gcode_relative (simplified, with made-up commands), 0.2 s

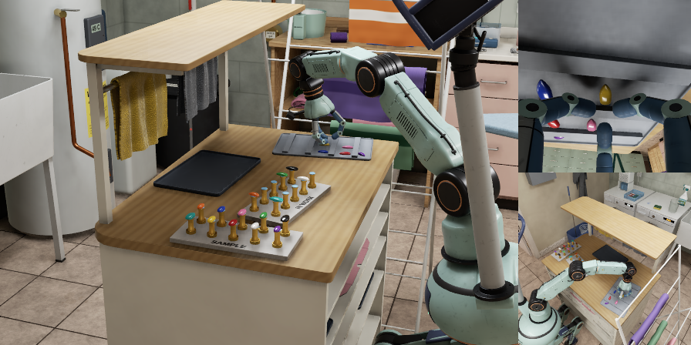R 409 -407 869, -32 -8 -95, -24 -96 16, 22, tips 0 -20 133, 16 9 133, -17 10 133. Base. Camera -60 1735 1600, 29 -89 -36, -95 -31 0

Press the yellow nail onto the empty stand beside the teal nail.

G91 G1 X0.1 Y-0.7 Z-7.6 A0.0 B0.0 C-0.3 S21.9
